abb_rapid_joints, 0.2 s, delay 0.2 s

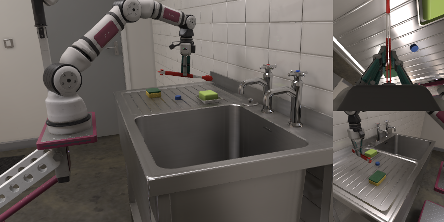R joints -26 47 2 60 3 76 48, 857 305 393, -8 3 -100, -38 -93 0, 11. Torso joints 386. Camera 405 -1246 655, 21 94 -28, 97 -23 -6
MoveAbsJ [-25.8,47.2,1.7,59.9,2.6,75.8,48.4], vmax, fine, tool0;
g_MoveTo 11.4;
Set_torso [385.9];

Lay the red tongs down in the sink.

MoveAbsJ [-31.6,50.1,-2.0,66.0,-2.3,60.6,54.2], vmax, fine, tool0;
g_MoveTo 0.0;
